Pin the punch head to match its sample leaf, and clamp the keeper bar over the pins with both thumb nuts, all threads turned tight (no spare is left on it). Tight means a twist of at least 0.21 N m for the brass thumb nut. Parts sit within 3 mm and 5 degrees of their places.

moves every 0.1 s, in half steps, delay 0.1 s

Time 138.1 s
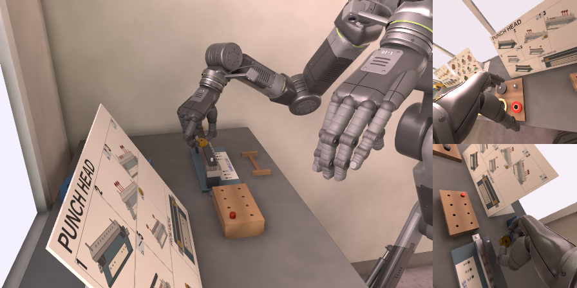C523 R493583452500600500438500421012t518527607i517565608m507545562r490543556l478542551e564568512 L545546362500600500581500558096t515512623i521394624m504394625r487393622l472396602e611501311

R517528490t499504498i502492496
R506514495t498502498i501494497
hold
Rm500500501
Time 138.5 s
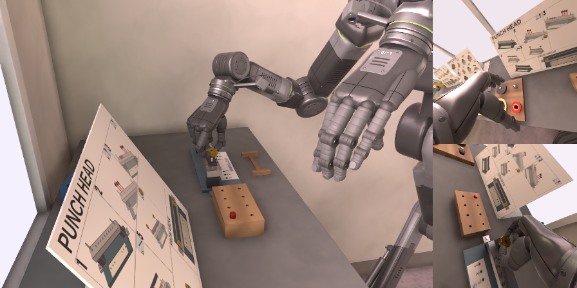C523 R496588451500600500441500419012t517527606i518565608m507545562r490543556l478542551e567570512 L545546362500600500581500558096t515512623i521394624m504394625r487393622l472396602e611501311

R502498499
R502498499
hold
R502498499
R502502501
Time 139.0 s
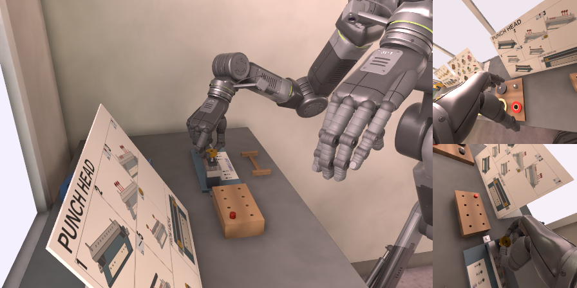C523 R496588450500600500441500419012t516527606i517565608m507545563r490543556l478542551e567570512 L545546362500600500581500558096t515512623i521394624m504394625r487393622l472396602e611501311

R504506501
R502510501
R502510499
R502510499
